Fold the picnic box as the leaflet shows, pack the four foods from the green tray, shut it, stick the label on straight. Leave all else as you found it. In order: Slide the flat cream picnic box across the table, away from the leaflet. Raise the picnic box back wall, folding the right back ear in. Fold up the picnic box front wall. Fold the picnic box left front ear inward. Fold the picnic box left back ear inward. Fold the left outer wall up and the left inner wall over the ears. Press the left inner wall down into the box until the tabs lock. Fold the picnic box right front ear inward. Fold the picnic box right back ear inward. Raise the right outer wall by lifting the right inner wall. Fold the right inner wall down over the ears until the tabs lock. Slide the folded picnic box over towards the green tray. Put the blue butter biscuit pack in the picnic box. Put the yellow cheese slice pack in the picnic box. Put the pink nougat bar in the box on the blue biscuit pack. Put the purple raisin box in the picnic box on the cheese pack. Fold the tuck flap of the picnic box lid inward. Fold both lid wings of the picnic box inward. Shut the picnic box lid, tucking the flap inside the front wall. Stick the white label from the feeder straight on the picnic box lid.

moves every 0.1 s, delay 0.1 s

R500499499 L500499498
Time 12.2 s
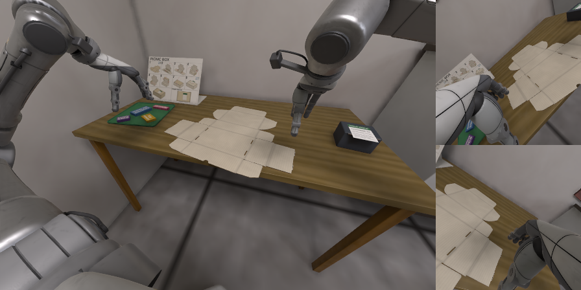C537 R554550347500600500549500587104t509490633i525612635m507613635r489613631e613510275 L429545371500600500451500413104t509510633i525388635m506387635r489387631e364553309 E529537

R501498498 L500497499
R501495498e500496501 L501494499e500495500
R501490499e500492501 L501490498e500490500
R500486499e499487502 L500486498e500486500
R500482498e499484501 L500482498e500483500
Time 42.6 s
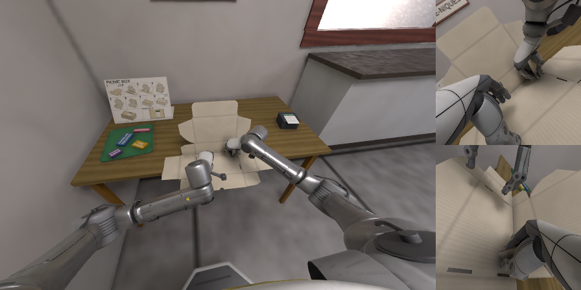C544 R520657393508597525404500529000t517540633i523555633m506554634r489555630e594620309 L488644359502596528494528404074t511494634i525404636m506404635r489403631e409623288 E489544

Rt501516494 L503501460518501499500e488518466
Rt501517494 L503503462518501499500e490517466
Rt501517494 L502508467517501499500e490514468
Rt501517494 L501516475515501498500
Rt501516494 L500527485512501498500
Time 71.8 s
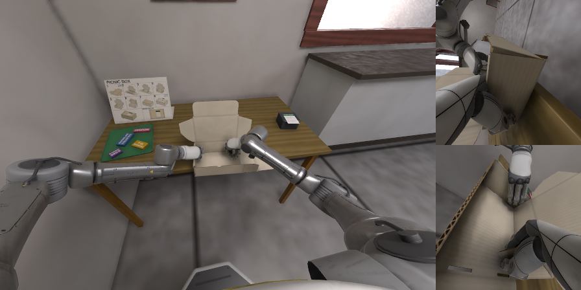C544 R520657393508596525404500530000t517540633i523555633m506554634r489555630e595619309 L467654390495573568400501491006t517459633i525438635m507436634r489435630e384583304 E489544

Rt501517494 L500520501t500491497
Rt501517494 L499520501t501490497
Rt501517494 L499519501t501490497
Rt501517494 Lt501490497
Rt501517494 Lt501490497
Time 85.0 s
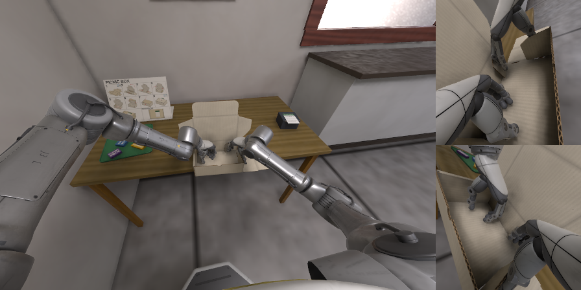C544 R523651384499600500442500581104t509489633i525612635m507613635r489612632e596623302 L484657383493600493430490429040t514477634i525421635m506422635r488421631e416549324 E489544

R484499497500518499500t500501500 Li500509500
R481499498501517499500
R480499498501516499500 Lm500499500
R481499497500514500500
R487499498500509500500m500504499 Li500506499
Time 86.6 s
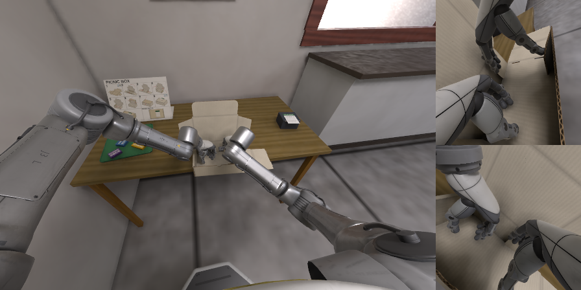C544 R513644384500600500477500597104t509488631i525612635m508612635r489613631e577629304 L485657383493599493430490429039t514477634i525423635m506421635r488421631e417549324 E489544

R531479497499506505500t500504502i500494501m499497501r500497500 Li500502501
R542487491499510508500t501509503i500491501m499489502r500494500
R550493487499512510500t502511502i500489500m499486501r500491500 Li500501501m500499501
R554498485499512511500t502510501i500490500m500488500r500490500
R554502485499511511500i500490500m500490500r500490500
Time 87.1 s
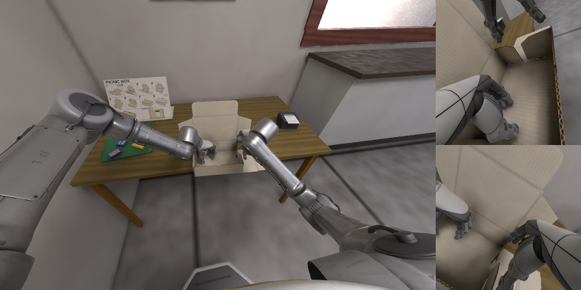C544 R531634381487599500491499600094t510495633i525602636m507607635r489607631e588630297 L485657383493599493430490429039t514477634i525423635m506421635r488421631e417549324 E489544

R553507484499509512500i500495500m500490500r500490500
R551512484499507512500t501502499i500495500m500495500r500495500 Li501500500
R550518483500505513500t501506500m500495500r500495500
R550521483501504513500t501504500m500496500
R548522483501504513500t501503500m500496500 Li500500501
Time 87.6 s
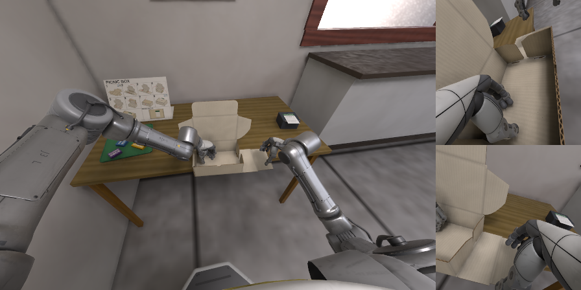C544 R557637373466594502506500600075t511503634i525592635m507595635r489595631e601634273 L484657383493599493430490429039t514477634i525423635m506421635r488421631e417549324 E489544

R542519485501503511500t501504500
R529514490501502508500 Li500499501
R516508494500502505500t500506500i500496500m500498500
R506504497t500500499i500499500m499500500 Li501499501
R501500499500500500500t500501500i500501500m500501500 Lm501500501
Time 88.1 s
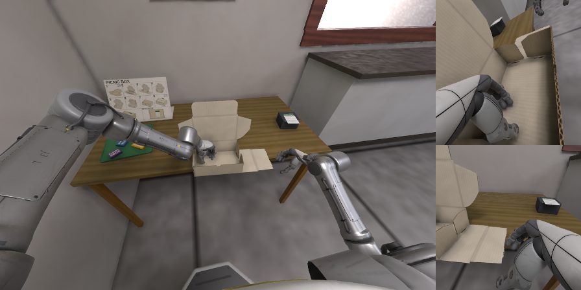C544 R578647366447585506512500599063t512511634i525590635m507590635r489592631e607635255 L484657383493599493430490429039t514477634i525422635m506421635r488421631e417549324 E489544

Rt500499500m500501500
Li501499502
R499502500500501500500 Li500498502
R500507499500502502500 Lm500500501
R501515496501504506500
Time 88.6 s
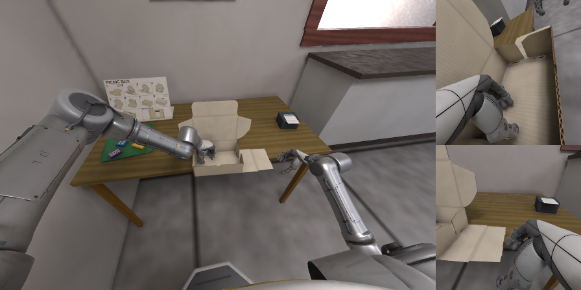C544 R579648366447585507512500599064t512511634i525591635m506591635r489592631e607635254 L484656383493599493430490429039t514477634i525423636m507421636r488421631e417549324 E489544

R503524494502507510500
R503531493502508512500
R500533495502507511500 Li501497501
R496531496502505508500
R492525498501502504500
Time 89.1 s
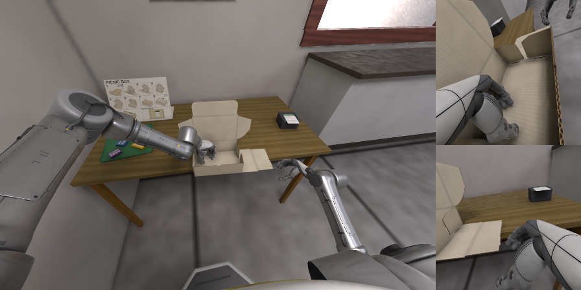C544 R579661364434574515523500597064t512511634i525591635m506591635r489592631e599640245 L484656383493600493430490429039t514477634i525422636m507421636r488421631e417549325 E489544

R487516499 Li501497500m499501500
R482505500500500500500
R481491499 Li501496501
R485474499
R490462500501498498500
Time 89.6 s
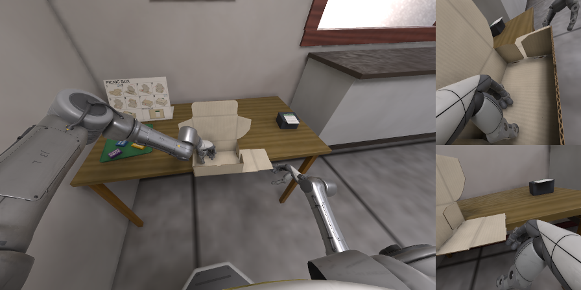C544 R572666363432571517525500597064t512511634i525591635m506591635r489592631e592643243 L484657383493599493430490429039t514477634i525422635m506422635r488421631e417549324 E489544

R491457502502495494500
R489458503502493491500
R487462504503491489500e514493522
R485467504505490488500 Lm500499500
R482471505506489487500
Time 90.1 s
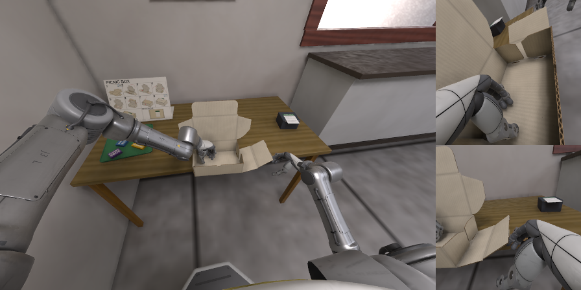C544 R567646364440578514515494599064t512511634i524590636m506591635r489592631e598640250 L484657383493599493430490429039t514477634i525422635m506422635r488421631e417549324 E489544

R479475504507489486500 Lm501499500
R475477504509490486500i501500500 Li501496501
R472480504509491487500
R472484504509490488500i501501500 Li500496502
R475487504509488490500 Lm500500501
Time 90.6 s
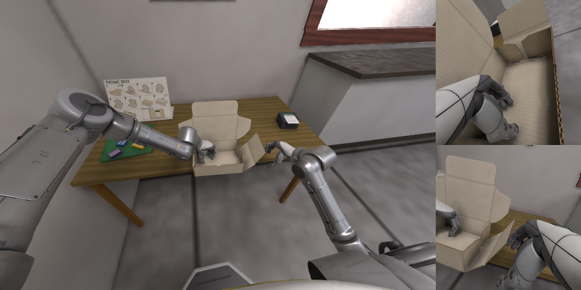C544 R558634366457589516496480598064t512511634i525590636m506591635r489592631e601637261 L484657383493599493430490429040t514477634i525421635m507421635r488421631e417549324 E489544

R479490505509485493500
R480493505508484494500
R479495506508484494500
R478496506509484495500 Li501495501
R477498506509485496500
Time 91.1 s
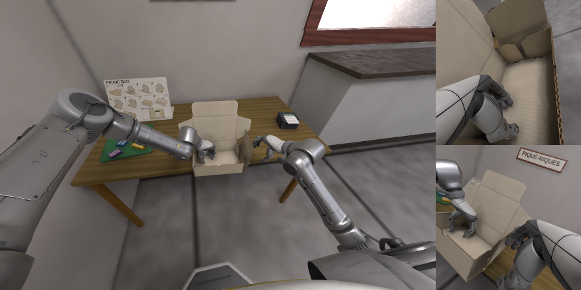C544 R545628369468592522464467587064t512511634i525590636m506591635r489592631e605633269 L484657383493599493430490429039t514477634i524422635m507422635r488421631e417549324 E489544

R479499506508487497500 Lm500499500
R485500505505490498500
R491500503503494498500 Li501495502
R496499501 Lm499499501
Ri500502500
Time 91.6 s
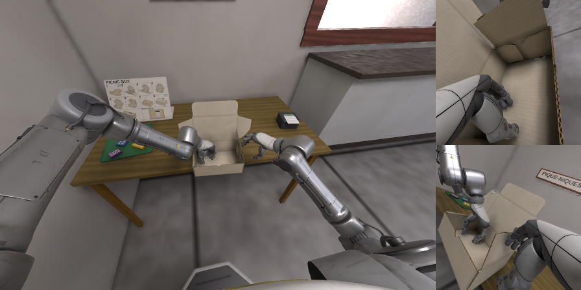C544 R536627372469591527445460573064t512511634i525590635m506591635r489592631e608630275 L484657383493599493430490429040t514477634i525422635m507421635r488421631e417549324 E489544

hold
hold
R496501502501497499500
R492503505502494497500
R486506509502491494500
R482508512503488492500e499490525 Li502494501
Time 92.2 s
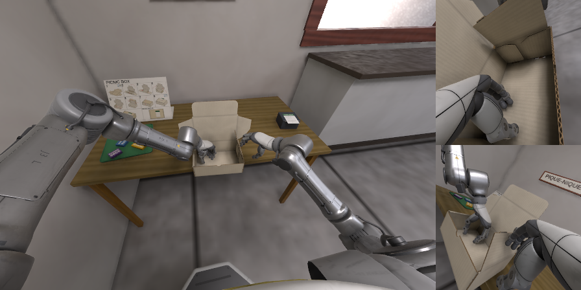C544 R535627373469591527442459570064t512511634i525590635m506591635r489592631e608629277 L484657383493599493430490429040t514477634i525422636m506421636r488421631e417549325 E489544

R482510513504485490500e500487528 Lm501500500
R483511513504484489500
R485512513504485489500
R488513513504486489500i500503500
R490514512505486489500
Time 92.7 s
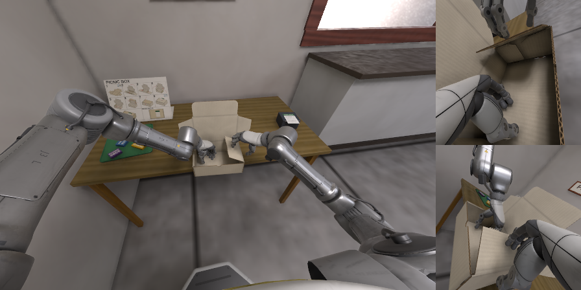C544 R526633380480594527418469548064t512511634i525590635m506591635r489592631e609621291 L484657383493599493430490429040t514477634i525422635m507421635r488421631e417549324 E489544

R492514512506486489500 Li501494501
R494513512507487490500
R496512511507487491500t500502500i500499500m500498500r500498500
R497511509507488492500t501505500i500495500m500495500r500495500 Li500494502
R498509508507489493500m500495500r500495500
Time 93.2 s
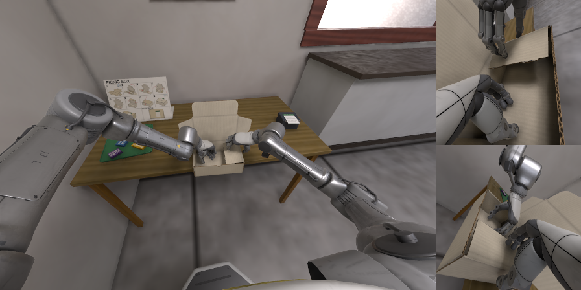C544 R523640387490594534404482521065t512511634i525593635m506590635r489591631e608614302 L484657383493599493430490429040t514477634i525421635m507421635r488421631e417549324 E489544

R498507507506490494500t501504500i500495500m500496500r500495500 Lm499500500
R498508507506490494500t501504500i500495500m500496500r500496500
R499509508508489493500i500495500m500496500r500496500
R500510508509489492500t501503500i499500500m500495500r500495500
R501509506509492494500t501504500i500501500m500495500r500495500 Lm501500500
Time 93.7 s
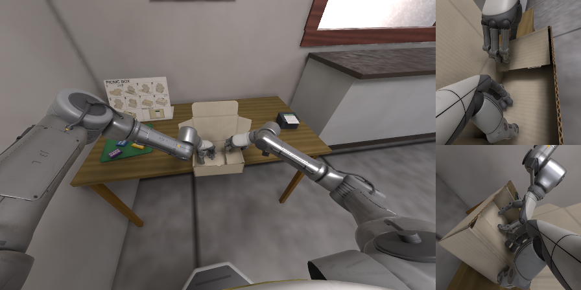C544 R523645391493589544400493499051t513518634i525587635m506583635r489584631e608610307 L484657383493599493430490429040t514477634i525421635m506421635r488421631e417549324 E489544

R502510504509496496500m500496500r500496500
R502511502509498498500t501504500m501500500
R502510501508500500500t501503500m500501500r500497500
R502509501507500501500t501503500r500495500
R502507501506500501500t500503500r500495500
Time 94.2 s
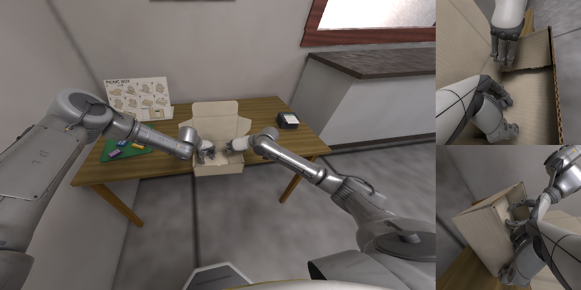C544 R524649394494581558400500490046t514523634i525588635m507581635r489578631e608612304 L484657383493599492430490429040t514477634i525421635m507421635r488421631e417549324 E489544

R502506500506501500500t500503500r500495500
R501505500505501500500t500503500r500495500
R501503500504500500500t500503500r500495500
R501502500503500500500t500503500r499500500
R502501501t500503500r500501500
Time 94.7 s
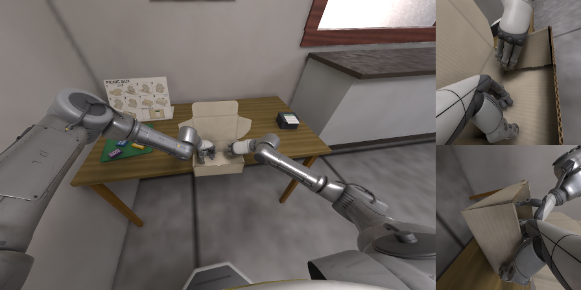C544 R525652394494575566400500490042t515527634i525589635m506581635r489571632e609615300 L484657383493599492430490429040t514477634i525421635m507421635r488421631e417549324 E489544

R502500501501500500500t500503500 Li501495502
R502500500502500500500
R502499500t500503500
hold
R501499500501501500500t500502500r500498499
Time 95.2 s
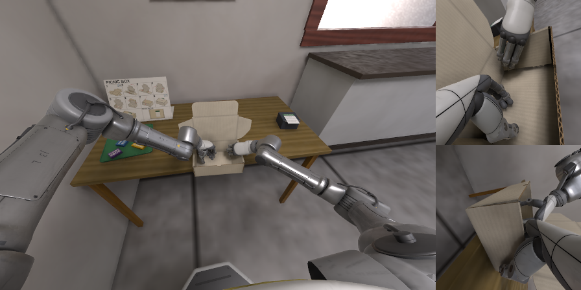C544 R526652395493573568401500490038t515531634i525589635m506582636r489573632e610616298 L484656383493599493430490429040t514477634i525422636m507421635r488421631e417549324 E489544

R501499500t500502500 Li501494501
R501499500
Rt500502500r500499500
Rt500502500
Rt500502500
Rt500499500
Rt501511497i499492500m500495499r500506499
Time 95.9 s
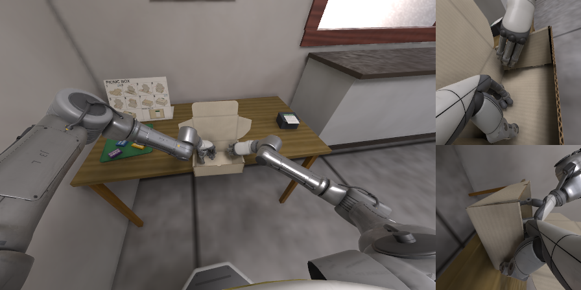C544 R526651395494572569400500491035t516535634i525589635m506582636r489574632e610616298 L484657383493599493430490429040t514477634i525421635m507421635r489421631e417549324 E489544

Rt502525490i499484498m500491497
Rt504534484i498478496m500488496
Rt503530485i499484497r500501500
R496498499t503530485i499487497m500491498r500495499
Rt502529486
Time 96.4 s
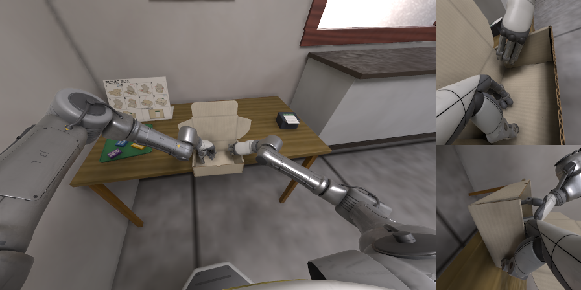C544 R527652395494572569400500491019t517542632i524579634m506576634r489579631e610616297 L484657383493599492430490429039t514477634i525422635m507422635r488421631e416549324 E489544

Rt502529485i499486497 Li502493501
R496498498t502530485r500497500 Li502493502m499500501
R496497499t502530485 Li502493502
R495497499t502530485
Rt502530485i499488497r500503501 Li501492502m500499500
